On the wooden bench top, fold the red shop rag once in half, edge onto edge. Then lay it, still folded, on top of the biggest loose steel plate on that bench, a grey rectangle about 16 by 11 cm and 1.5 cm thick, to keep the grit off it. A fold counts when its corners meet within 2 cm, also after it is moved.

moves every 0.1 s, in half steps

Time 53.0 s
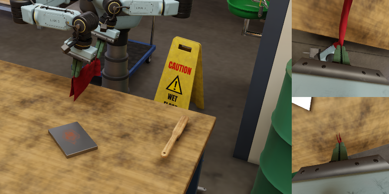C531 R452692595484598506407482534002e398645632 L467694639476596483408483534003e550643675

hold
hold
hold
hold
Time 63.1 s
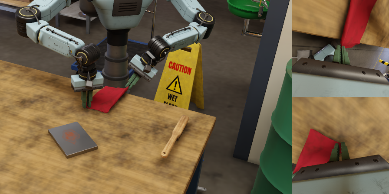C531 R463722590500600500409500459008e402658632 L501722628449586493417453531003e578669688

R509506505
R507506505
R504504504
R502502502
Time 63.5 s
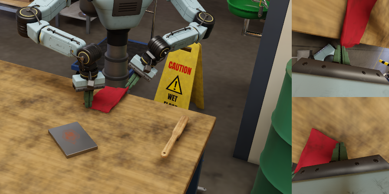C531 R465722591500600500409500459002e403658632 L501722628449586493417453531003e578669688

R500496500
R500490500
R500480500
R500474500
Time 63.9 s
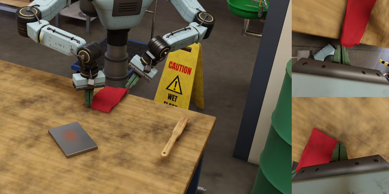C531 R465720591500600500409500459002e403657632 L501722628449586493417453531003e578669688

R500480500
hold
hold
hold
R500492502
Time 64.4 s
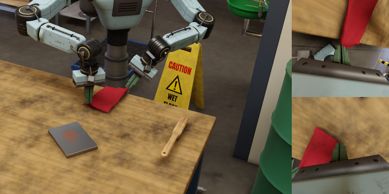C531 R465717591500600500409500459002e402656632 L501722628449586493417453531003e578669688

R501480506
R503462512
R506448516
R508440519
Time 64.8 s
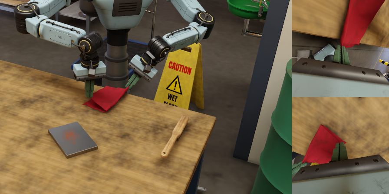C531 R465710593500600500409500459002e401653632 L501722628449586493417453531003e578669688

R510440521
R512442521
R516444522e508474495
R521446524e508470495
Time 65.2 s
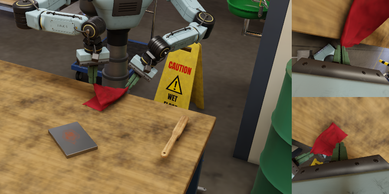C531 R468697598500600500409500459002e401649631 L501722628449586493417453531003e578669688

R521452526e512476495
R516464520
R511474513
R505490508
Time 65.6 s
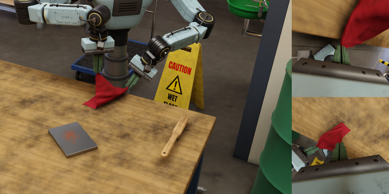C531 R471689602500600500409500459002e403645631 L501722628449586493417453531003e578669688

hold
hold
hold
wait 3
R496504498502500498500
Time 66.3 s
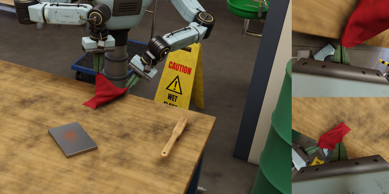C531 R472689603500600500409500458002e403645631 L501722628449586493417453531003e578669688

R492510499503500492500
R484522498506502483500
R476532496510500477500
R471538495513500473500
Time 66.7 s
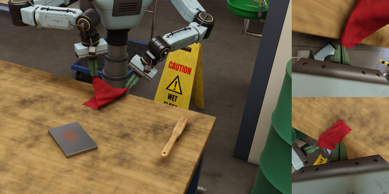C531 R468694602513599506410515459002e396648633 L501722628449586493417453531003e578669688

R471540495513500473500
R475542494511500473500
R477542492512500475500
R481542492512500475500
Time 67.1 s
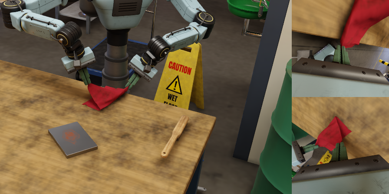C531 R462703600532593515415536461002e387653639 L501722628449586493417453531003e578669688

R485544491512500477500
R489542493510500479500
R491538493508500479500
R493534495508500481500
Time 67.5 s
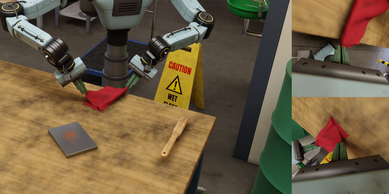C531 R460711599547586521422552464002e384658642 L501722628449586493417453531003e578669688

R495532494507500485500
R498526496505500489500
R500520496503500492500
R500510498
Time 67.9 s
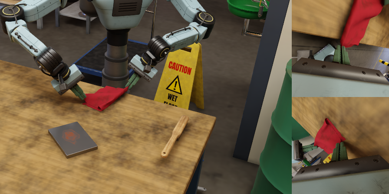C531 R459717598553581524426559466002e384661643 L501722628449586493417453531003e578669688

hold
hold
hold
R500508498
R500514496
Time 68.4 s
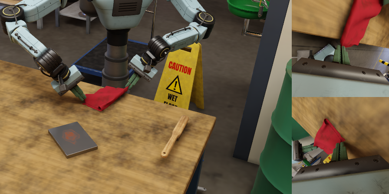C531 R459718597553581524426558466002e384662643 L501722628449586493417453531003e578669688

R501518494502500500500
R501516494502500500510
R502508496
R500498498
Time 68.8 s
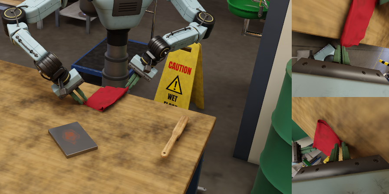C531 R460720596554581525426559467012e386663642 L501722628449586493417453531003e578669688

R493490495
R489478493
R485466493
R483460494
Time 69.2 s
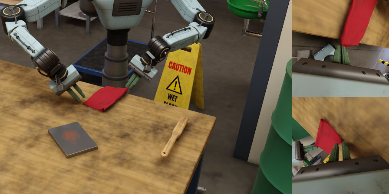C531 R457715595553581524426559467012e385661642 L501722628449586493417453531003e578669688

R487462495
R494470497
R496482498
hold
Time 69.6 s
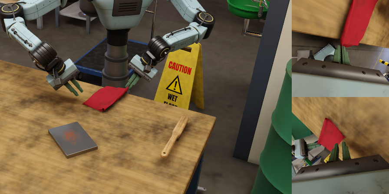C531 R456709595553581524426559467012e384659642 L501722628449586493417453531003e578669688

hold
hold
R506502499498506504505e500492498
R512502497499516512520
R519504492500530522500
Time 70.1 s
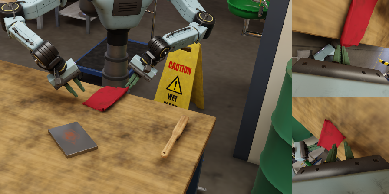C531 R457709594551583521422556471030e384658642 L501722628449586493417453531003e578669688

R527506491499540532520
R533508491500550540500
R537506488498556542522
R537506488498558544500
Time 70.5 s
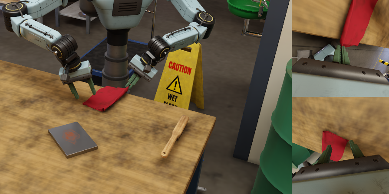C531 R463711592532595507405532501064e390656638 L501722628449586493417453531003e578669688

R533506491500556542511e567484463
R529510493500548536500
R521514494499538528500
R516520494500526520500
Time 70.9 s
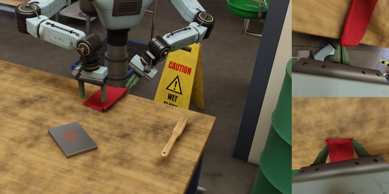C531 R470713591506600500406506535075e403654631 L501722628449586493417453531003e578669688

R512522495499518514506
R508520497
R502518500500502502507
R498516500
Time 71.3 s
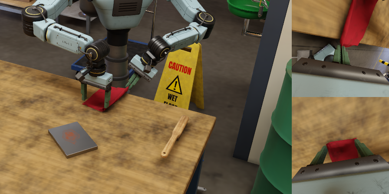C531 R471717590500600500409500542088e409655629 L501722628449586493417453531003e578669688

R500518500500500500507
R500518500
R500516500
R500514500
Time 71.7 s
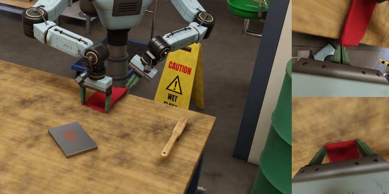C531 R471721590500600500410500543095e409657630 L501722628449586493417453531003e578669688

R500510500
hold
R500502502
R500492502
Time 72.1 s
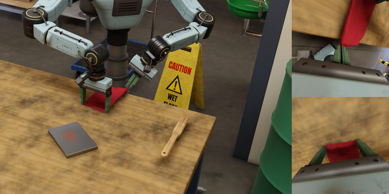C531 R471722590500600500410500543095e409657630 L501722628449586493417453531003e578669688

R500478500
R500464500
R500460500
R500474500
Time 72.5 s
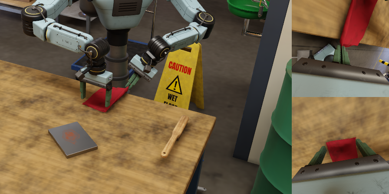C531 R471715590500600500409500542095e408655629 L501722628449586493417453531003e578669688

hold
hold
R493496511498494504497 L500500500500500504500
R487490525495488511500 L500500500503500508500
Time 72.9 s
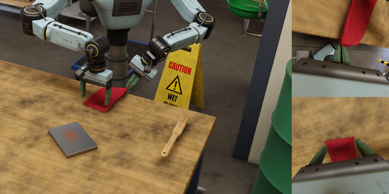C531 R470714592498600499408498540092e408654630 L501722628448585494418452531003e578669689

R475480547490476523494e480476504 L500498500506498516500
R465472568487464533489 L500498498506498521500
R461466586484456542500 L500498500508500523500
R464468596481452548500 L498498500508500521500
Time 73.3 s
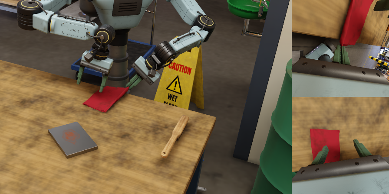C531 R463708607475595484404477515081e404650630 L501721628436577498426439527003e579673691

R481478594481448550500e539464486 L500498500506500518500
R503492590481448550496e578448478 L502500500503500512500e503508506
R521502586481448550500e622442476
R531510585481448550500e661454486
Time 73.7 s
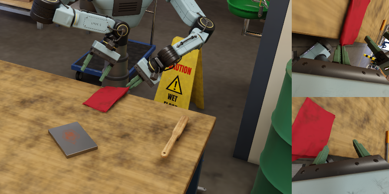C531 R464707626454577457419444486077e419640626 L502722628431572499430433526003e579676692

R539512585481450548500e691460505
R543516582481450548500e708472531
R545520564481452546500e692496551 L500498500
R547528543482454544497e655534559
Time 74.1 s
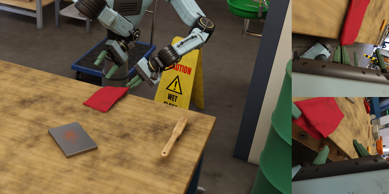C531 R473711641452551429452417473077e461635632 L502721628431572499430433526003e579676692

R552540519486460538500e614552555
R556550498487466533500e585554550 Le500498500
R554552480489470529500e563548544 Le500498500
R551552473490472525500e550542541
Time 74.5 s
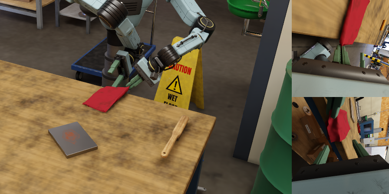C531 R483720641460534415478406472074e481646643 L502721628431572499430433526003e579675692

R540542476494478519500
R526528483497486512500
R513514491498492504500
R504506498
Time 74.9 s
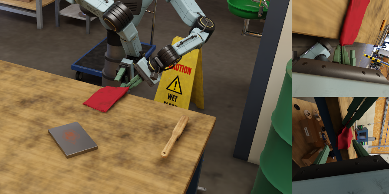C531 R490727637467527410491404474074e486652648 L501721628431572499430433526003e579675692

R502502500500500500500
R500500500
hold
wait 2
R499500492
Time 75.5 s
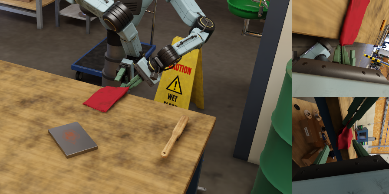C531 R490727637467527410491404474074e486652648 L501721628431572499430433526003e579675692

R498500482500500500497
R497498468
R496498460
R498498458e480490482
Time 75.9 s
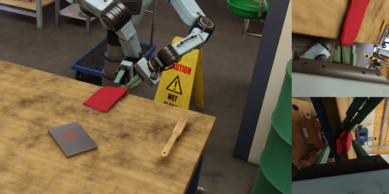C531 R489726631467527410491404474071e484650646 L501721628431572499430433526003e579675692

R498498464500500500489e478498482
R498492480
R500486498500500500490
R501484512
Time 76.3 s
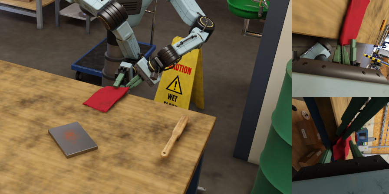C531 R489725626467527410491404474050e481648643 L501721628431572499430433526003e579675692

R500486518500500500490 L500500500
R496486519
R494486517500500500488
R495486515
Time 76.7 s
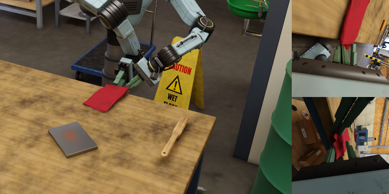C531 R488722630467528410491404474029e481647643 L501721628431572499430433526003e579675692

R495486511500500500491
R497490506
R498494502
hold
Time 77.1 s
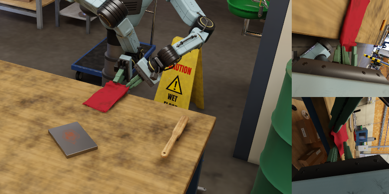C531 R488719632467528410491404474020e481645643 L501721628431572499430433526003e579675692

hold
hold
R500504502500500500491
R500508502500500500480
R500510502
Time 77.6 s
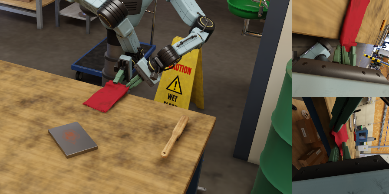C531 R488720632467528410491404474008e481646643 L501721628431572499430433526003e579675692

R500508502
hold
L500500500500500500511
R500498500 L500498500
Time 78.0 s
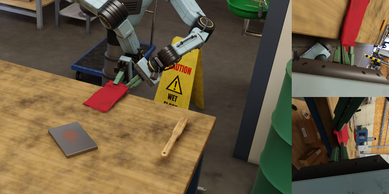C531 R488721632467527410491404474006e481647643 L501721628431572499430433526008e579675692

L502494500500500500507
L508484501
L516476500
L528468501
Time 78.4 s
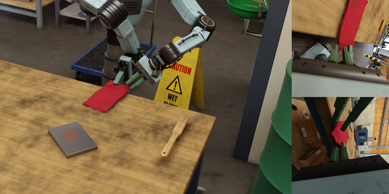C531 R488721632467528410491404474006e481647643 L503718628431572499430433526015e580674692

L535460507498500498504
L546458515487498491500
L553458529472496485505
L567454543457494476500
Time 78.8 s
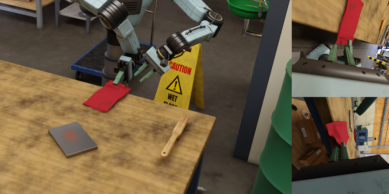C531 R488721632467528410491404474006e481647643 L513710631435576490426441531024e591669698

L578446556447492471505
L581440562441492470500
L579440562441492470504
L572444557447492471500
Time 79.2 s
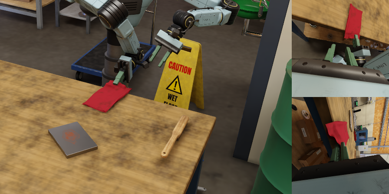C531 R488721632467527410491404474006e481647643 L530697644455576454413475544033e610660719

L561450548455494476500
L543464532468496483500
L526480519481498490500
L511492509491500495500
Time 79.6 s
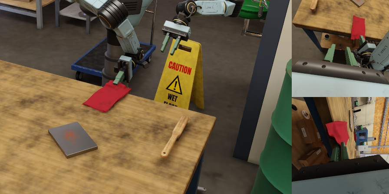C531 R488721632467527410491404474006e481647643 L540689651467567434410499543033e617657734

hold
hold
hold
hold
R500494496502500500500
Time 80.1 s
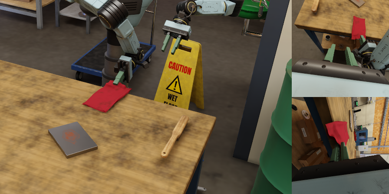C531 R488721632467528410491404474006e481647643 L541688652467567433410500544033e617657734

R497486492504500498500
R495474486508498497500
R492466481510498497500
R491460475512498497500
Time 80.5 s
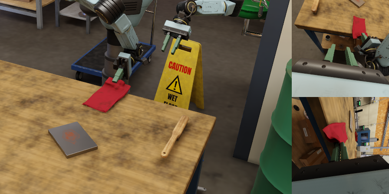C531 R487716630468533411489406469003e477640640 L540688652467567433410500544033e617657734

R489456473512498495500
R489456475512498495500
R492460479512498497500e459442490
R494472484508498497500e469456495
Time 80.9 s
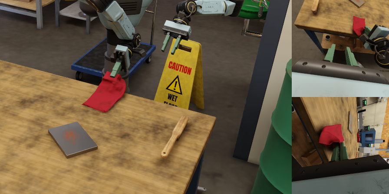C531 R485707624471542414487409461003e468627637 L540688652467567433410500544033e617657734

R497482488506498499500
R497490494502500500500
hold
hold
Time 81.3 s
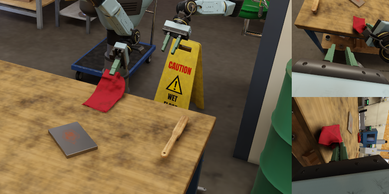C531 R484704623472544415486410459003e465623636 L540688652467567433410500544033e617658734

hold
R499496494502500500500
R497488488504498500500
R492474481506496497500
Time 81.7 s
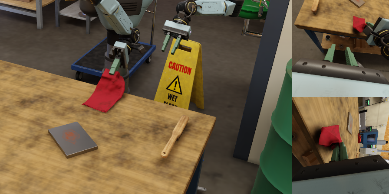C531 R484703622472545415487411457003e463622636 L540688652467567433410500544033e617658734

R489464471508496497500
R486452461510496497500
R483442453512494497500
R481438450514494497500e389460493
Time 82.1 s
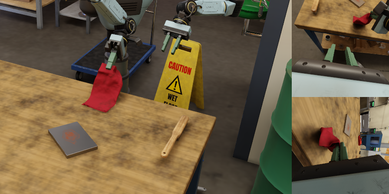C531 R481691612477552418486415450003e449611635 L541688652467567433410500544033e617658734

R481438448512494497500e374488487
R480436444510490497500e375502493
R482432440506486499500e384504502
R482432440506484499500e394510509
